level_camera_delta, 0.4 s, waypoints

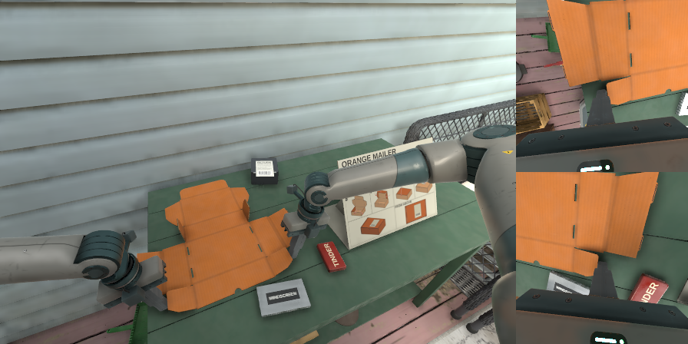R 111 630 405, -17 98 -8, 91 19 38, 0. L -252 630 255, 17 98 6, 91 -18 38, 0. Base. Camera 652, 0 60 80, 100 0 0

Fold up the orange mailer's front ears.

R462469485497500509500 L539469516504500491500 B500500500
